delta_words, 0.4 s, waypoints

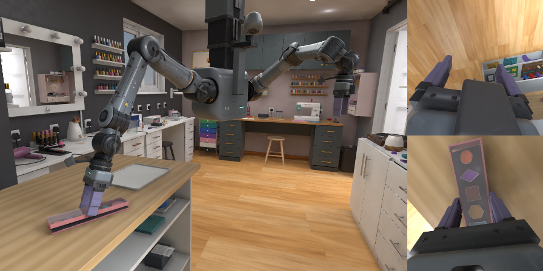R -352 371 699, -21 93 -31, -68 9 73, 58. L 572 90 1015, 0 100 0, -68 0 -73, 94. Base. Camera 401, 0 19 98, 100 -2 0

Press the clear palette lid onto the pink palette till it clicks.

R right 2 down 2 near 5 tipaway 2 close 8 L right 0 B500500500
